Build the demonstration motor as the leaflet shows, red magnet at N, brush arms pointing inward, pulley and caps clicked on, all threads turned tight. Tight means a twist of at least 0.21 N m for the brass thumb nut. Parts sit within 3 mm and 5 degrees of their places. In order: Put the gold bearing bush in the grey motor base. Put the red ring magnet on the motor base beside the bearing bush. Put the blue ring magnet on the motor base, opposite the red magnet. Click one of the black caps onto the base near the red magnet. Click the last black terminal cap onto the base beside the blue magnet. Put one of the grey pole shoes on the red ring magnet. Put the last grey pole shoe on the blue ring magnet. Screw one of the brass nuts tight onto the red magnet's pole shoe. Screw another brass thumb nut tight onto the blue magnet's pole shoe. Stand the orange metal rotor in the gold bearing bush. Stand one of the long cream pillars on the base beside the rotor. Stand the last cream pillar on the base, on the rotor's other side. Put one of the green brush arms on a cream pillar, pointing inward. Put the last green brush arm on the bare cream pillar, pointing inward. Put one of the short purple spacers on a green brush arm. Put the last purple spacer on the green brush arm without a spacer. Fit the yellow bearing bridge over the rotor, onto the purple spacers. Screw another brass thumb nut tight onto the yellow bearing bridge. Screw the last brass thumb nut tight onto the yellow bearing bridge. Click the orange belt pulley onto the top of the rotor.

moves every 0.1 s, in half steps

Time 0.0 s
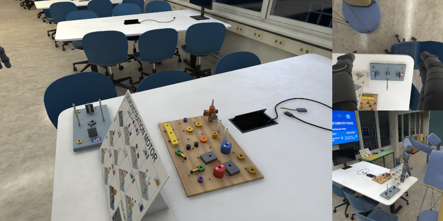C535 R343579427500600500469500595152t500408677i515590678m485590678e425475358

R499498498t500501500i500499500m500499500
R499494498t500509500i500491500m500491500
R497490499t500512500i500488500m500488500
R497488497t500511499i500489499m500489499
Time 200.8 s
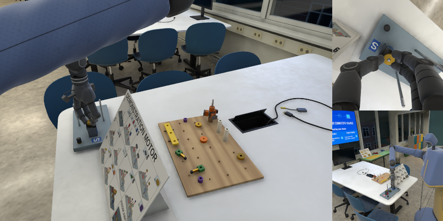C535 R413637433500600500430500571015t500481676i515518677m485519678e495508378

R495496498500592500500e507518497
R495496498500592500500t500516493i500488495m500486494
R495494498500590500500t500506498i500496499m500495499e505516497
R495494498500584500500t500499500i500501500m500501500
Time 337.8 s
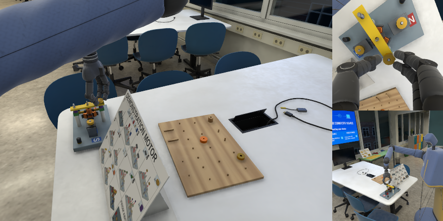C535 R419624456500600500524500597028t500474676i515525677m485525678e491508383

R498496501500428500500t500498501e498482496
R500496500500406500500i500501500
R500496500500400500500
R500498500500400500500e495480498
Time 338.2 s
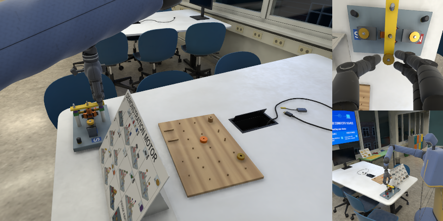C535 R419624456499600500458500591031t500473677i515526678m485526678e490504382

R500498500501402497500
R500496500501402497500
R500496500500400500500e491478500
R501498502500400500500
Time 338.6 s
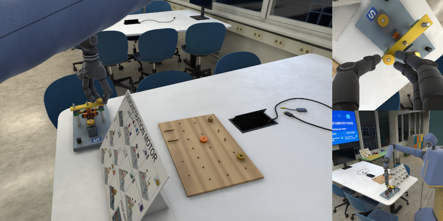C535 R420624456499600500409500541031t500473677i515526678m485526678e488499382

R499496503500400500500
R499496503499400498500e488478503
R497498503499402498500
R496498502502400499500e485476505
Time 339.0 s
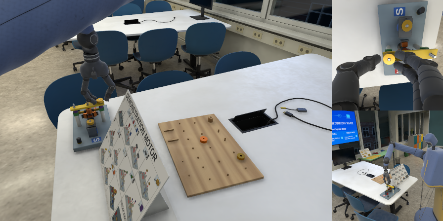C535 R420624457500600499405500470031t500473677i515526678m485526678e486494383

R496498502500400500500
R496496502500402500500e486474502
R495496503502400499500
R496496500502400499500
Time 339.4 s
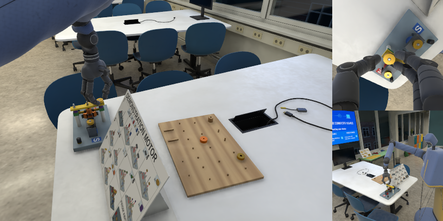C535 R420624457500600500449500414031t500473677i515526678m485526678e482488383

R496496500499400498500e481476507
R496498500499402498500
R494498501500400500500e478472506
R495498498500400500500
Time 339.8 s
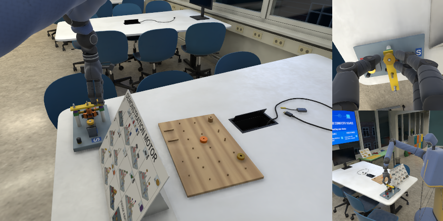C535 R419624458500600500518500402031t500473677i515526678m485526678e478482384

R495496498502400499500
R495496498500400500500e479474503
R495496498500400500500
R495498498500400500500
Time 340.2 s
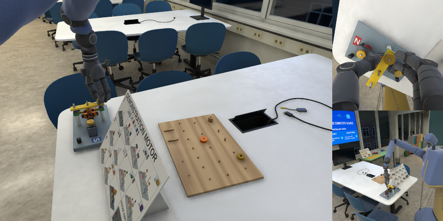C535 R418624457500600500579500439031t500473677i515526678m485526678e473475385

R497498497502402499500e475472503
R497496497500400500500
R497496497499400498500
R498498496499400498500
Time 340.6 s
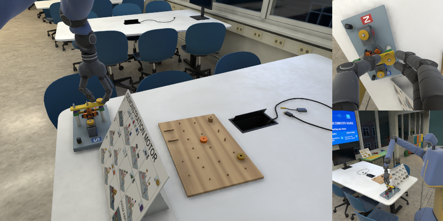C535 R418624457500600499600500507031t500473677i515526678m485526678e467469386

R498498496500402500500t500503499i500498500m500498500
R498498496500412500500t500506499i500496500m500496500e504500498
R498498496500430500500t500505500m500496500e535534495
R499500498500458500500t500504500i500496500m500496500e539542498
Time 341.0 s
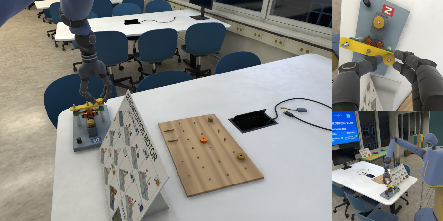C535 R418624456500600500580500560023t500478676i515523678m485523678e467468385

R499500498500484500500t500504500i500496500m500499500
R496498500t500500501i500496500m500501500
Rt500501500i500499500m500501500
Rt500508497i500495498m500493498
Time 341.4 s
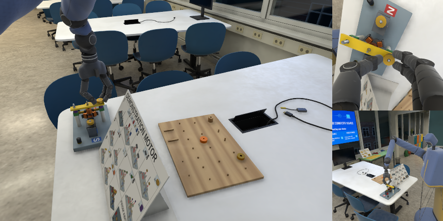C535 R418624456500600500578500563021t500478677i515520678m485523678e469471385

Rt500518492i500488495m500485495
R497498499500502500500t500521491i500485494m500483494
R497496499500532500500t500517493i500488496m500487496
R498496501500570500500t500518493i500488496m500486496
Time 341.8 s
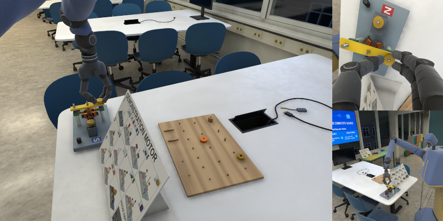C535 R418624456500600500586501550016t500481676i515518677m485521677e470471385

R498496501500592500500t500519492i500487495m500484495
R498496501500598500500t500521490i500484494m500483493e526534499
R498496501500598500500t500524488i500483493m500481492
R498496501500598500500i500482493
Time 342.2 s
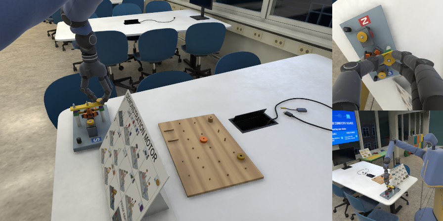C535 R418624457500600500598500482015t500481676i515518677m485520677e475478385

R498496501500598500500e522532499
R498496501500598500500
R498496501500598500500
R500496500500598500500e521530497
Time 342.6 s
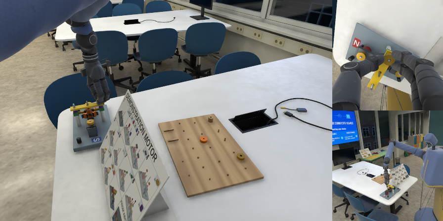C535 R419624457500600499563500422015t500481676i515518677m485520677e480485384

R499496498502596499500
R499496498502596499500
R499496498501598502500e522532494
R499496498501598502500
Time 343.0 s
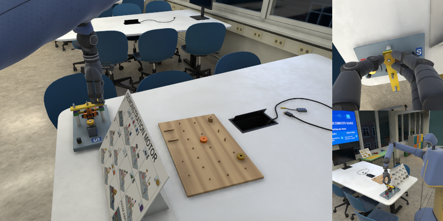C535 R420624457499600500497500400015t500481676i515517677m485520677e484490383

R497496499500598500500
R497496499500596500500e513530500
R497496499500598500500
R497496497500598500500e514528498
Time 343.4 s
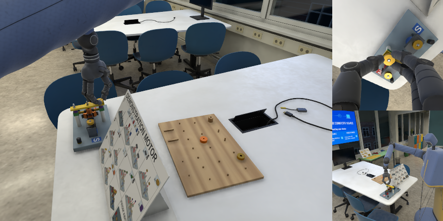C535 R420624457500600500433500426015t500481676i515517677m485520677e487496383

R497496497500598500500
R497496497500596500500e514526496
R497496497500596500500
R497496497500598500500e512526497
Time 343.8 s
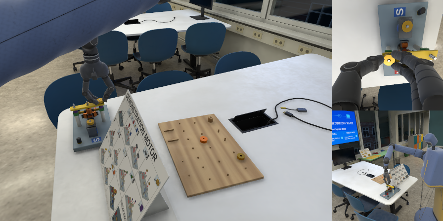C535 R420624456500600499401500487015t500481676i515517677m485520677e489501382

R497496497500598500500
R495496498500598500500e512524497
R495496498500598500500
R495496498500598500500
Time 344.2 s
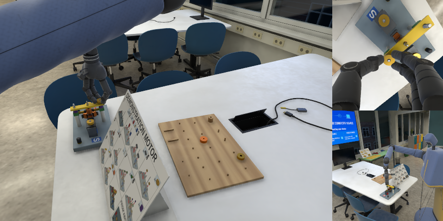C535 R420624456500600499416500555015t500481676i515517677m485520677e491506382

R496496500500598500500e510524498
R496496500500598500500
R496496500500594500500e504518500
R496496500500592500500t500523490i500484494e497486499
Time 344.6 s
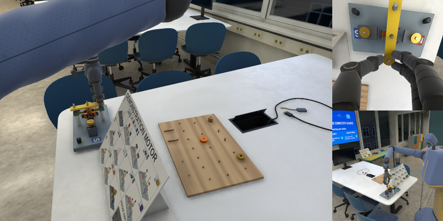C535 R419625456499600500471500596015t500481676i515517677m485520677e492511382

R496496500500592500500t500511496i500492497m500491497e494480501
R496496500500594500500t500499500i500499500m500500501
R496496500500572500500t500499500i500502500m500502500e504506498
R497496499500536500500t500498500i500503500m500502500e496492502
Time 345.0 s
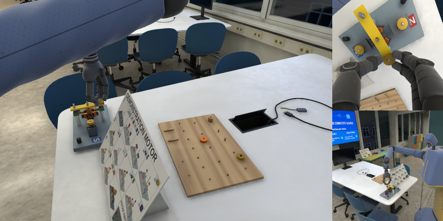C535 R419624456499600500527500596020t500478676i515519677m485522678e492509382

Rt500497499i500504499m500503499
Ri500503500m500503500
Rt500498500i500503500
Rt500498500
Rt500497500i500502500
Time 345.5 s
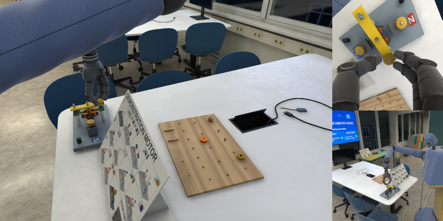C535 R419624456500600500528501596026t500475676i515524677m485525678e491507382

R497496499500476500500t500497501i500502501
R498496501500440500500i500502501e494484501
R500496500502414499500m500501501
R500496500502408499500m500501500
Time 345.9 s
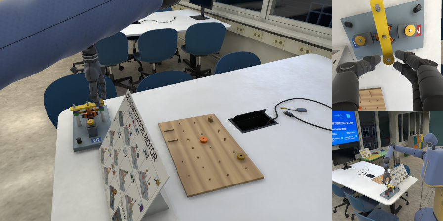C535 R419624456499600500483500599030t500472677i515525678m485525678e490504382

R502496499499406498500m500501500e495478498
R501496502499406498500
R499496503499406498500
R500498500500406500500e493480499
